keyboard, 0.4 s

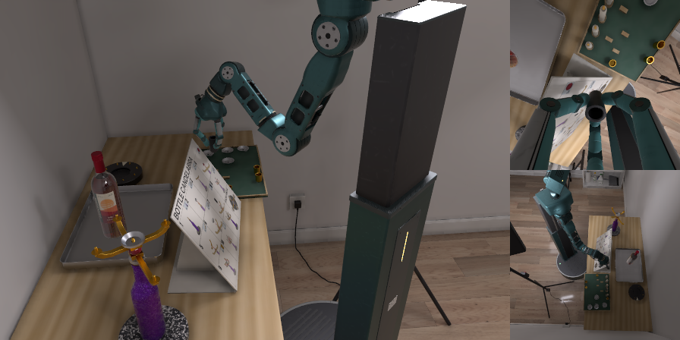R -151 645 1232, -1 100 0, 100 1 3, 22, tips 0 -18 152, 17 10 151, -17 10 152. Base. Camera 901, -1 52 85, 100 2 0

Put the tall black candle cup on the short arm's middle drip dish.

> a23 r39 s101 q16 j1 x15
